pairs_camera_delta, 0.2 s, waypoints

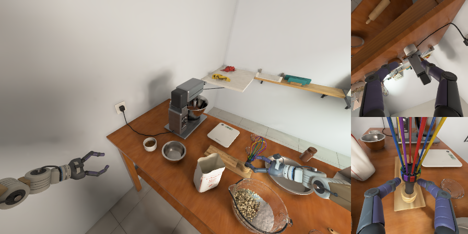R 407 239 701, -60 -3 80, 74 -41 53, 36, tips 0 -27 145, 0 25 146. L -367 225 663, 54 -1 84, -50 -81 31, 50, tips 0 34 146, 0 -33 146. Base. Head 1 38. Camera 726, 0 -79 -62

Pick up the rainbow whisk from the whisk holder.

R: position x=+0 y=+0 z=-1 rotation rx=-0.1 ry=-0.1 rz=-0.2 grip=-13 thumb thumb_x=+0 thumb_y=+8 thumb_z=+1 index index_x=+0 index_y=-7 index_z=+1 | L: position x=+0 y=+0 z=+0 rotation rx=+0.1 ry=+0.0 rz=+0.0 grip=+1 index index_x=+0 index_y=+0 index_z=+0 | base forward=+0 left=+0 turn_left=+0.0
